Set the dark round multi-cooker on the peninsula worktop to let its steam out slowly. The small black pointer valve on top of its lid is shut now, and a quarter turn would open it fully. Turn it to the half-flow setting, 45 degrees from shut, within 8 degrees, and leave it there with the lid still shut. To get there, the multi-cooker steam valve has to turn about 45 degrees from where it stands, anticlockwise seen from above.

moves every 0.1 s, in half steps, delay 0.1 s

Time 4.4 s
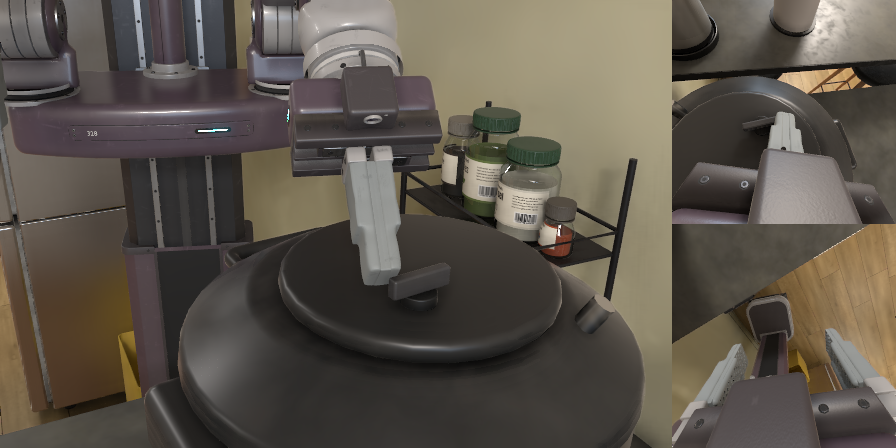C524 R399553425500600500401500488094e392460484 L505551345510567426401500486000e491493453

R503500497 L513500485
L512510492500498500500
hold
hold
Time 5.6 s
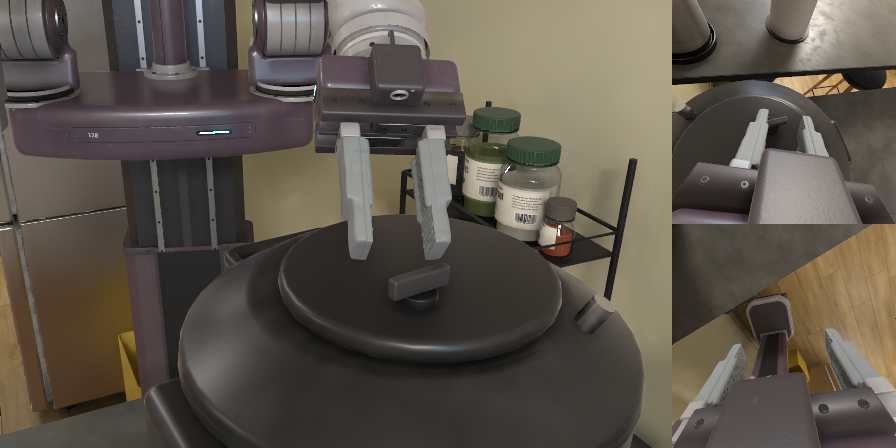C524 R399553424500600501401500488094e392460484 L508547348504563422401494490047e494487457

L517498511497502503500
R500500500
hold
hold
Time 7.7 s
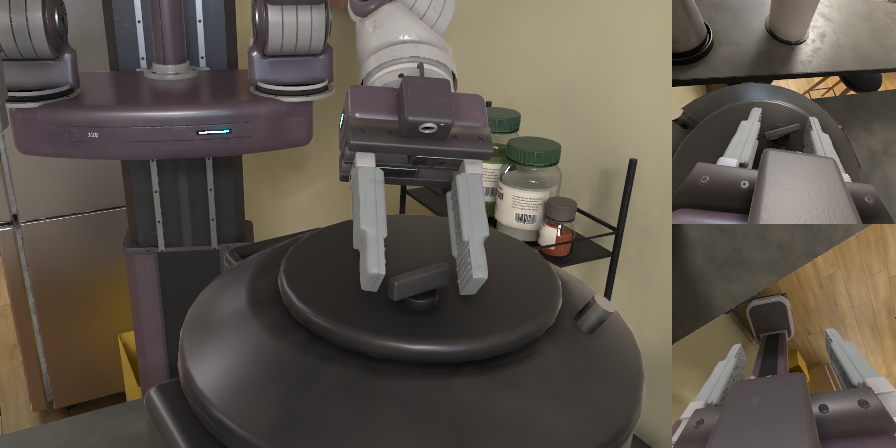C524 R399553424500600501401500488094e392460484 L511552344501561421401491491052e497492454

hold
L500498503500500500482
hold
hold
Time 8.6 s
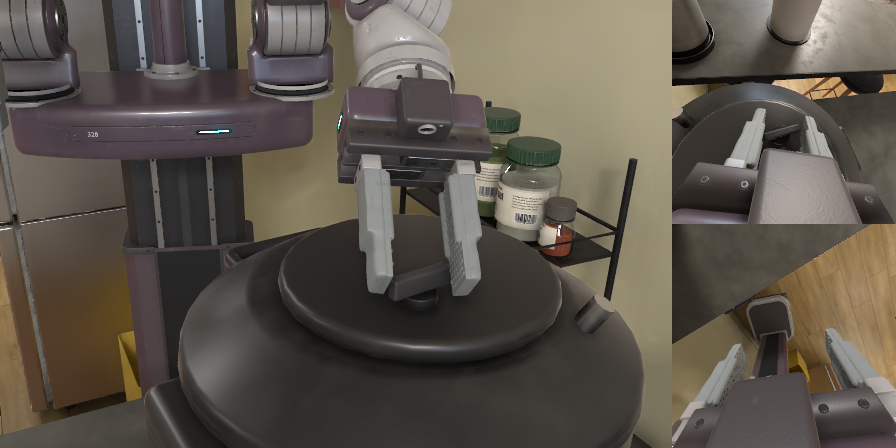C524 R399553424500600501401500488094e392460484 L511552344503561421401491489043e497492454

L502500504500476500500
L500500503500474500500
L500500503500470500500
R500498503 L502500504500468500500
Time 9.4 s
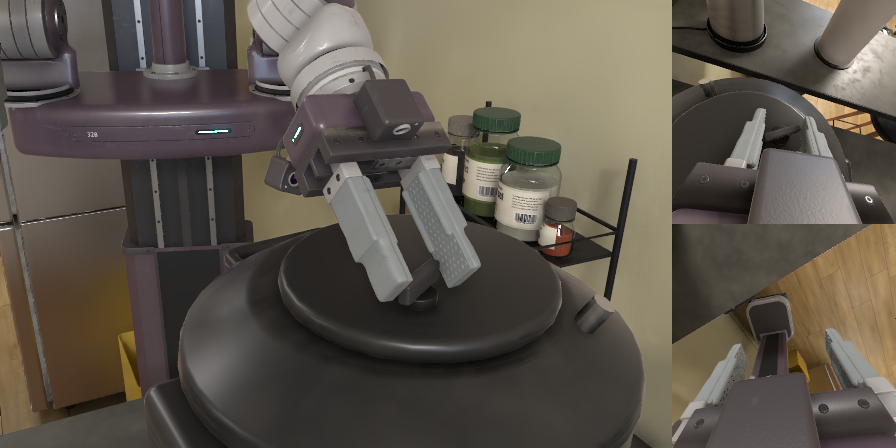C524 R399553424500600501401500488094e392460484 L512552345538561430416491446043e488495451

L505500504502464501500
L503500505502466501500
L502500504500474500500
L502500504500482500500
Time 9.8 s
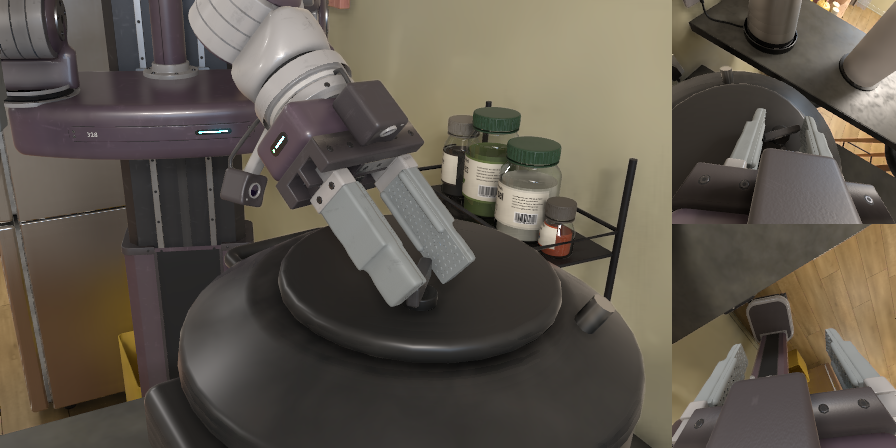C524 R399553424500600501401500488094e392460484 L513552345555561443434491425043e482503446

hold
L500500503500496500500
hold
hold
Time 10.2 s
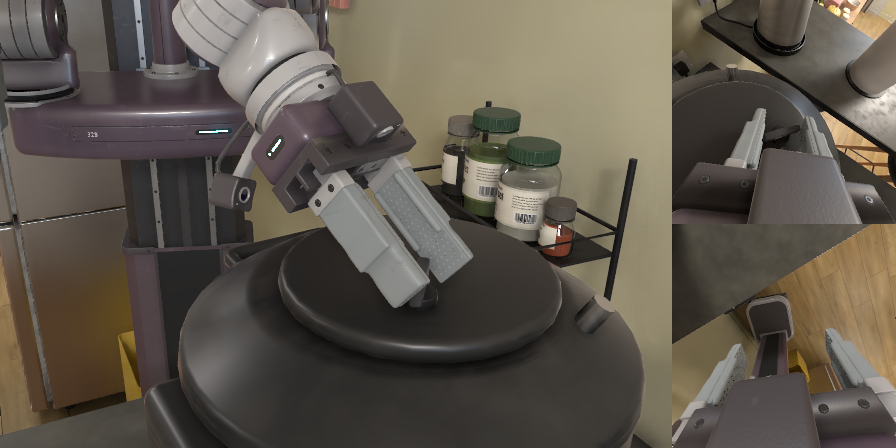C524 R399553424500600501401500488094e392460484 L513552345557561446437491423043e481506445

L500500503500498500517
hold
hold
hold
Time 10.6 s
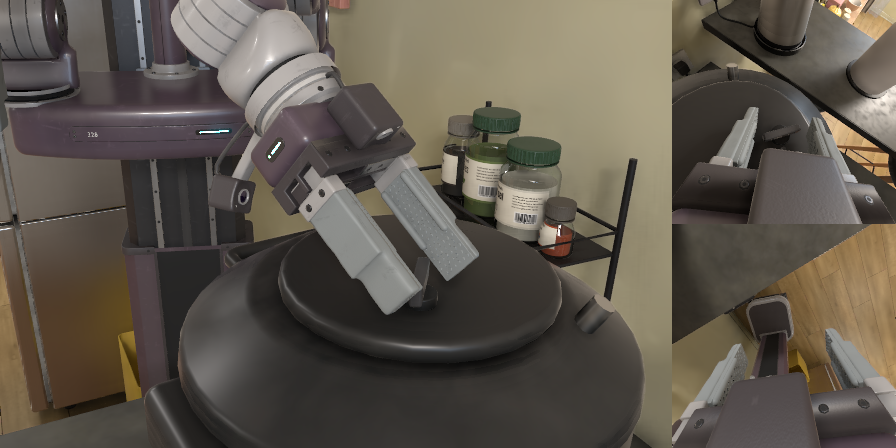C524 R399553424500600501401500488094e392460484 L513552345558561446437491423060e481506445

L495492509
L489484517
L479476534
L468470559
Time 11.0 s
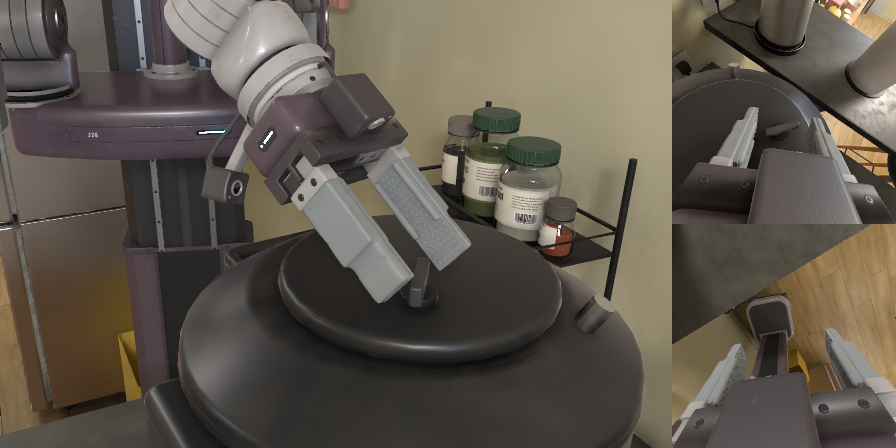C524 R399553424500600501401500488094e392460484 L510550348558561446437491423060e480500448

L464468577500500500534
L466472587
L477482577
Re498502499 L485490555e494458532
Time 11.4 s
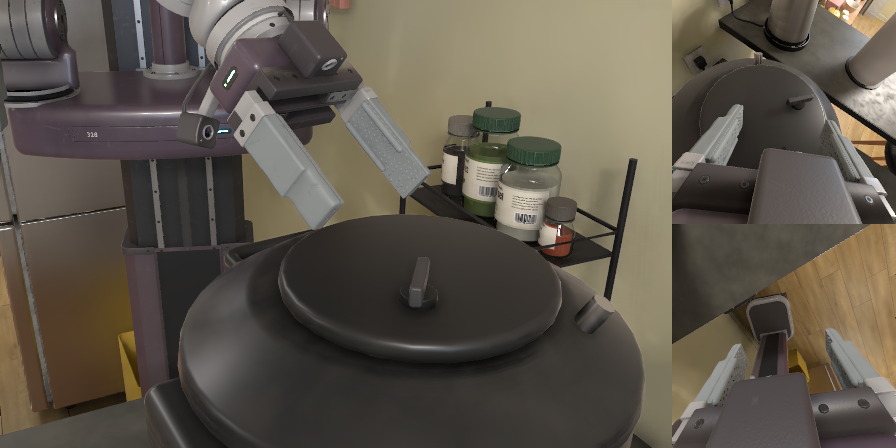C524 R399553424500600501401500488094e392460484 L504544363558560445437490423094e477486458

L493496530
hold
hold
hold
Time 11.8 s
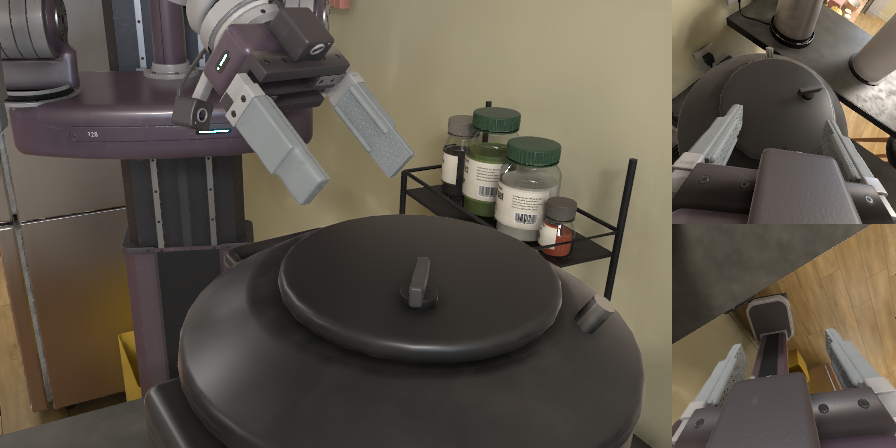C524 R399553424500600501401500488094e392460484 L503544368558561446437491423094e476480463

L500498506
hold
hold
hold
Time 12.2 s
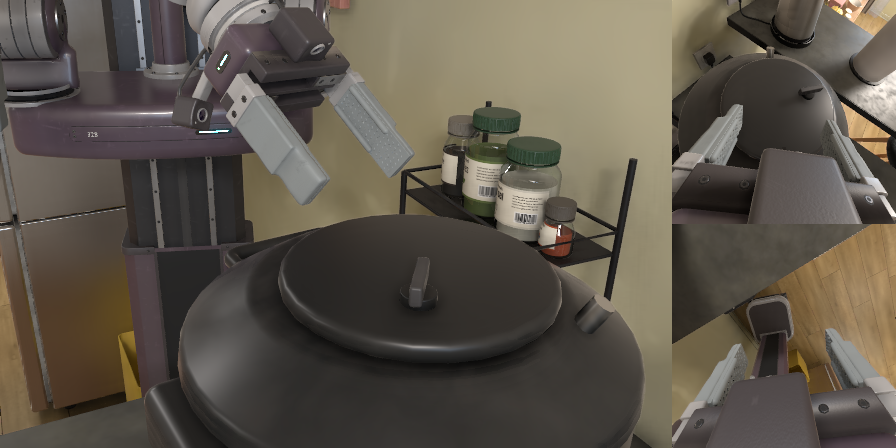C524 R399553424500600500401500488094e392460484 L503544369558561446437491423094e476480463

hold
hold
hold
hold
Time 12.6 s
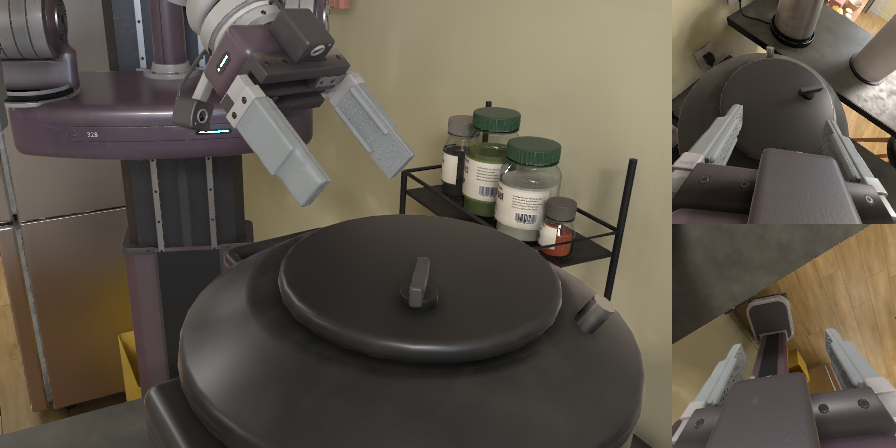C524 R399553424500600501401500488094e392460484 L503544369558561446437491423094e476480463

hold
hold
hold
hold
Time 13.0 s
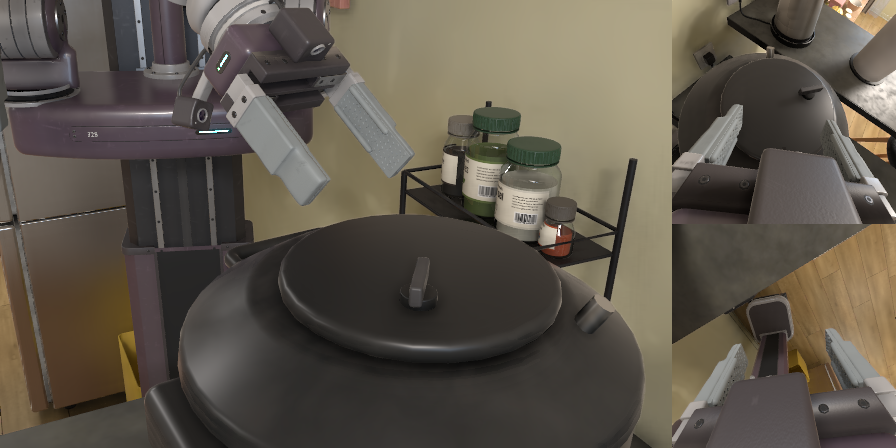C524 R399553424500600501401500488094e392460484 L503544369558561446437491423094e476480463

hold
hold
hold
hold
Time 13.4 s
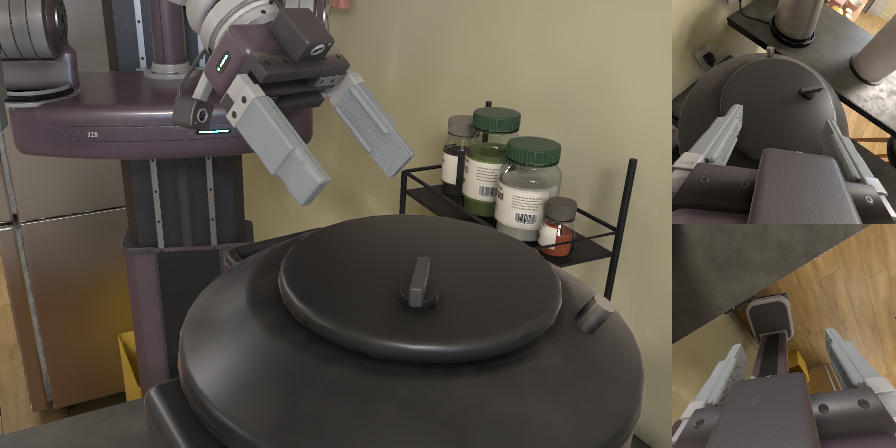C524 R399553424500600501401500488094e392460484 L503544369558561446437491423094e476480463

done
